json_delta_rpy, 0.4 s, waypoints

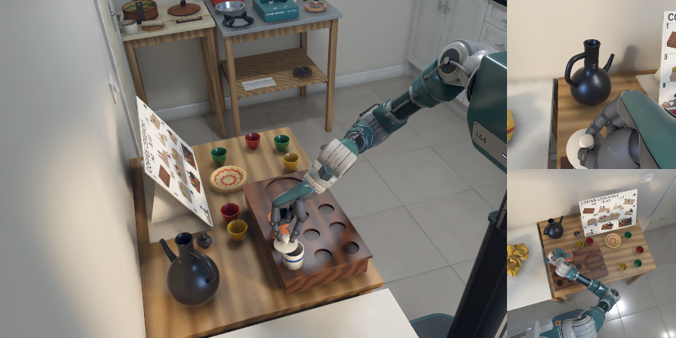R 538 -83 1033, 26 49 -83, 88 -47 0, 5, tips 15 33 124, 16 60 125, 7 45 63, -10 42 56, -22 41 51. Base. Camera 775 615 1836, -19 -76 -63, -96 28 -6

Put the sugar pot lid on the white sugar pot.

{"arm": {"position": {"x": -20.2, "y": -5.3, "z": -15.2}, "rotation": {"roll": -0.3, "pitch": 0.1, "yaw": -4.0}, "grip": 0.00, "thumb": {"thumb_x": 1.0, "thumb_y": 9.0, "thumb_z": -2.9}, "index": {"index_x": 1.2, "index_y": -8.8, "index_z": -2.9}, "middle": {"middle_x": 0.0, "middle_y": 0.0, "middle_z": -0.1}, "ring": {"ring_x": -0.2, "ring_y": 0.2, "ring_z": -0.2}, "little": {"little_x": 0.7, "little_y": -0.8, "little_z": 0.7}}, "base": {"forward": 0.0, "left": -0.1, "turn_left": 0.0}}
